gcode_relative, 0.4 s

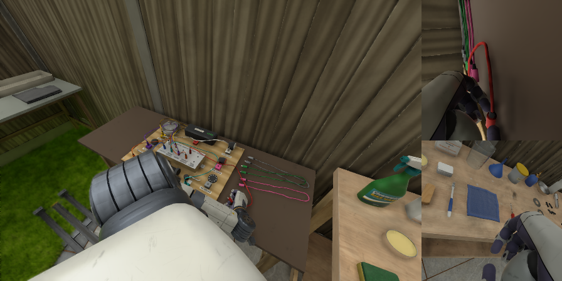R 391 -471 1202, 0 0 -100, 100 0 0, 6, tips 18 32 106, 18 62 108, 7 44 74, -10 40 66, -22 39 59. L 370 343 802, -16 75 -64, -98 -21 -1, 10, tips 17 -29 106, 18 -65 107, 6 -44 74, -10 -40 66, -21 -39 59. Base. Head 58 43. Camera 92 70 1558, 38 62 -69, 85 -52 0

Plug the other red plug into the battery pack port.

T1 G91 G1 X0.0 Y0.0 Z0.0 A0.0 B0.0 C0.0 S6.7
T2 G91 G1 X0.0 Y0.0 Z0.0 A0.0 B0.0 C0.0 S1.9
T2 M100 (thumb) -0.3 -5.6 0.2
T2 M100 (index) 1.1 6.1 0.3
